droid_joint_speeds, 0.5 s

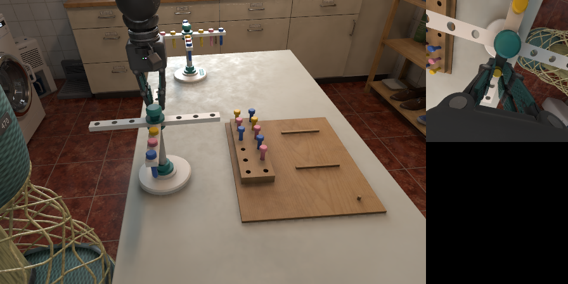R joints 147 10 45 121 -42 -48 158, 538 52 206, 1 0 -100, -100 0 -1, 17. Torso joints 590. Base. Camera 624 -601 573, 6 78 -62, 99 -10 -2

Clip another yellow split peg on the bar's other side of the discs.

[0.02, 0.01, 0.01, 0.00, 0.01, -0.01, 0.00, 0.73, 0.000, 0.000, 0.000, 0.000]
